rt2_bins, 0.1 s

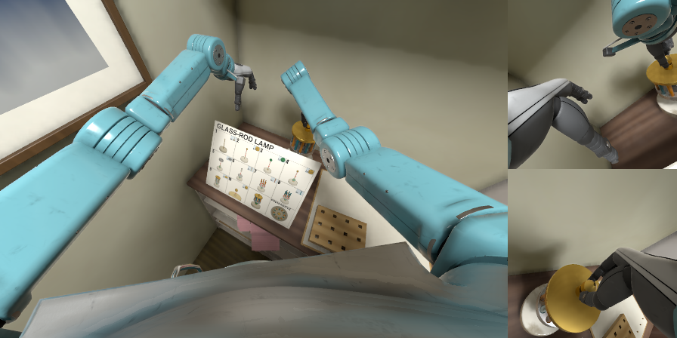R 599 -304 252, 0 0 -100, 2 -100 0, 10, tips 16 29 124, 15 62 125, 6 45 63. L 656 -57 355, 10 -11 -99, -80 58 -15, 96, tips 15 12 123, 21 -106 124, 4 -106 125. Base. Camera 100 -10 702, 57 -8 -82, -14 -99 0

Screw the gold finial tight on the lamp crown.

0 128 128 128 128 128 140 232 128 124 129 128 132 129 128 128 128 128 128 128 128 128 128 0 128 128 128 128 128 128 128 128 128 128 128 128
